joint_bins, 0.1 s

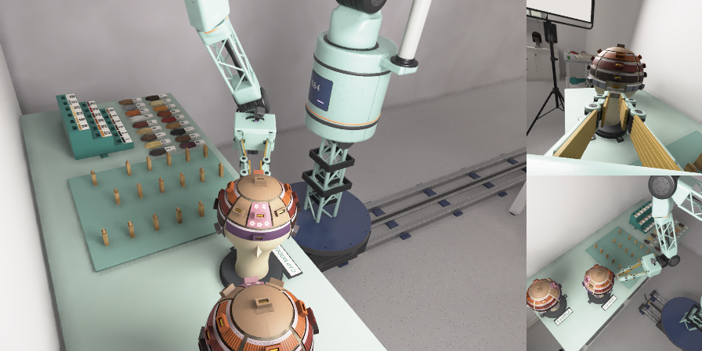R joints -11 75 135 -52 -99 -24, 611 377 169, 45 87 -18, 89 -46 0, 22. Torso joints 227. Camera 1040 1067 788, -44 -68 -59, -87 49 8

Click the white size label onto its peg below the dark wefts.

128 128 128 128 128 128 0 128
